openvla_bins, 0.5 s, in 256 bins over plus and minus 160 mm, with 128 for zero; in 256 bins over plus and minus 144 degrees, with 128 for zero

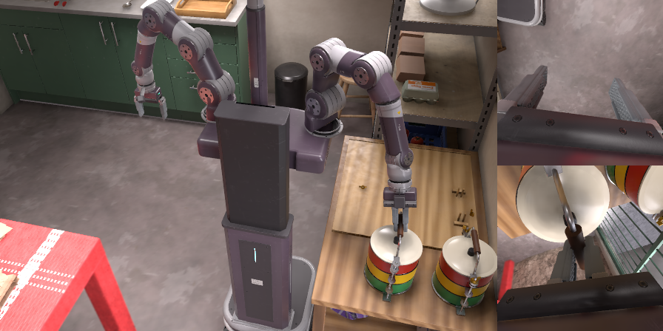R 469 189 1469, 11 96 27, 94 -1 -35, 17. L -395 -213 1964, 5 74 67, -96 -15 24, 94. Base. Camera 1396, -5 -74 -67

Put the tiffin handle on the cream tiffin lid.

128 135 134 128 128 128 0 128 128 128 128 128 128 255 128 128 128
